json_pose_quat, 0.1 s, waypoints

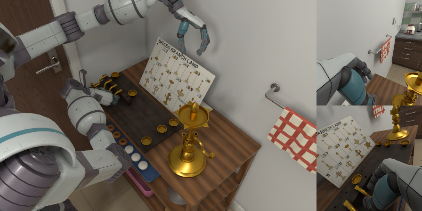R 555 328 72, 66 37 -65, 33 -92 -20, 12, tips 21 35 153, 23 81 155, 9 54 93. L 771 -1 446, -31 -32 -90, -72 70 0, 42, tips 22 -27 153, 34 -90 155, 9 -89 154. Base. Camera 61 -608 1117, 44 51 -74, 76 -65 0
{"right": {"position": [0.555, 0.328, 0.072], "rotation": [0.159, -0.900, -0.114, -0.389], "gripper": 0.012, "thumb": [0.021, 0.035, 0.153], "index": [0.023, 0.081, 0.155], "middle": [0.009, 0.054, 0.093]}, "left": {"position": [0.771, -0.001, 0.446], "rotation": [0.210, 0.379, -0.897, 0.088], "gripper": 0.042, "thumb": [0.022, -0.027, 0.153], "index": [0.034, -0.090, 0.155], "middle": [0.009, -0.089, 0.154]}, "base": [0.000, 0.000, 0.000]}

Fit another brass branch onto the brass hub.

{"right": {"position": [0.560, 0.331, 0.060], "rotation": [0.164, -0.898, -0.118, -0.391], "gripper": 0.011, "thumb": [0.021, 0.036, 0.153]}, "left": {"position": [0.770, -0.002, 0.446], "rotation": [0.209, 0.376, -0.899, 0.086], "gripper": 0.043, "thumb": [0.022, -0.026, 0.153], "index": [0.034, -0.090, 0.154], "middle": [0.009, -0.090, 0.154]}, "base": [0.001, -0.001, 0.000]}
